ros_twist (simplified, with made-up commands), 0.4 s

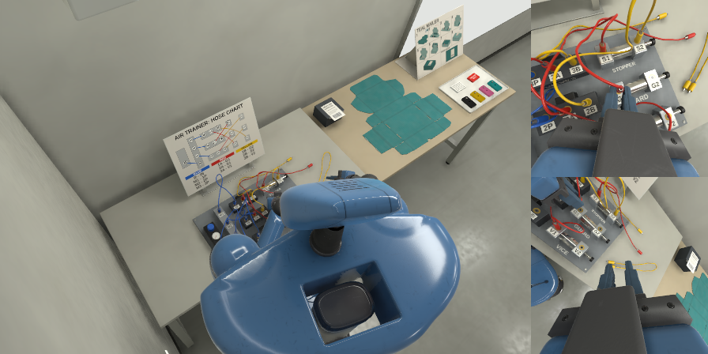R 432 -283 219, 60 30 -74, 79 -37 49, 22. L 487 -69 93, 59 -14 -79, -23 -97 0, 12. Base. Camera -262 286 1586, 49 -20 -85, -32 -95 4

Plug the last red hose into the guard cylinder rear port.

right_twist: {linear: {x: 0.000, y: 0.000, z: 0.000}, angular: {x: 0.00, y: 0.00, z: 0.00}}
right_gripper: {position: 0.022}
left_twist: {linear: {x: 0.001, y: 0.000, z: -0.021}, angular: {x: 0.00, y: 0.00, z: 0.00}}
left_gripper: {position: 0.000}
cmd_vel: {linear: {x: 0.000, y: 0.000}, angular: {z: 0.000}}
